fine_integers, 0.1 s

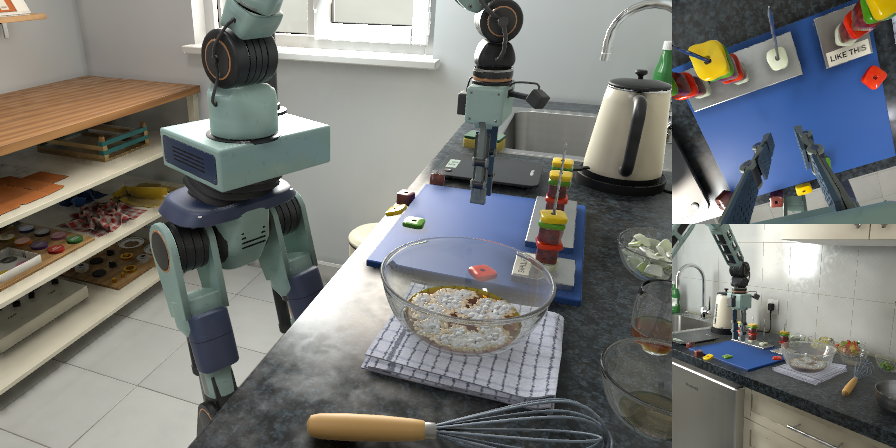R 437 217 81, 1 0 -100, 36 -93 0, 37. Base. Camera 966 -628 442, -67 62 -41, 68 73 0
43698,21656,8144,-30859,-5796,-212,3709,0,0,0

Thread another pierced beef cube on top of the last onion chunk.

38242,21482,8265,-31009,-4983,-69,3709,2,0,-1
